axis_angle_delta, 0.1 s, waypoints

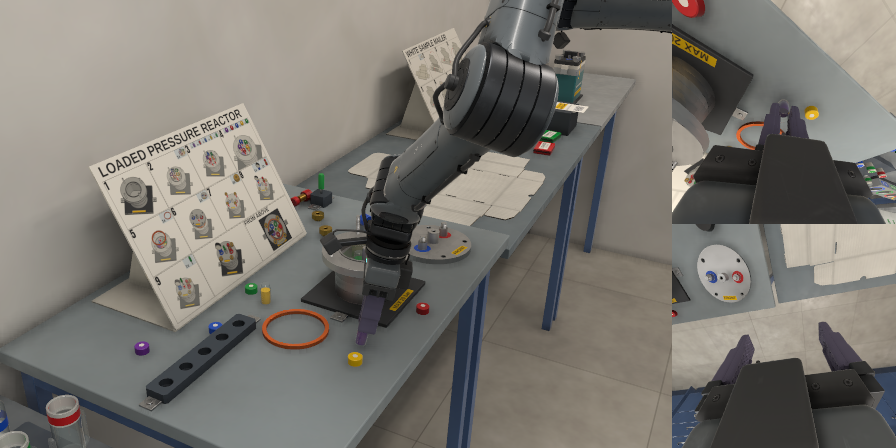R 200 -270 1100, 0 0 -100, 0 -100 0, 94. L 251 277 864, 16 8 -98, -40 91 1, 15. Base. Camera -163 1183 1510, 42 -80 -43, -88 -47 1

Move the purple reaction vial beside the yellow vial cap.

right position: 0.0 0.0 0.0
left position: 0.0 0.0 -0.1; rotation: 0.25 0.35 0.90 0.8; gripper: 2.7
base: 0.0 0.0 0.0
